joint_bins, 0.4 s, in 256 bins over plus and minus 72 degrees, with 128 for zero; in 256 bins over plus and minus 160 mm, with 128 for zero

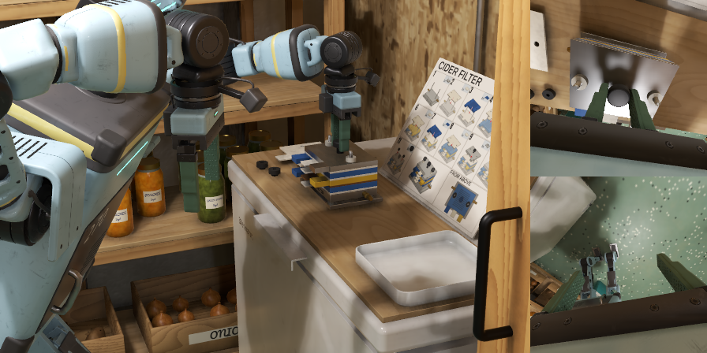R joints 18 136 42 119 -39 86 -131, 354 -247 302, 0 0 -100, 0 -100 0, 110. L joints 126 73 -86 96 93 -101 52, 480 471 128, -1 0 -100, 48 -88 0, 31. Torso joints 380. Base. Camera 648 -1357 748, -17 92 -35, 98 17 -3

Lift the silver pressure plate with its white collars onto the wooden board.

128 128 128 128 128 128 128 255 132 127 131 126 130 121 128 0 128 128 128 128
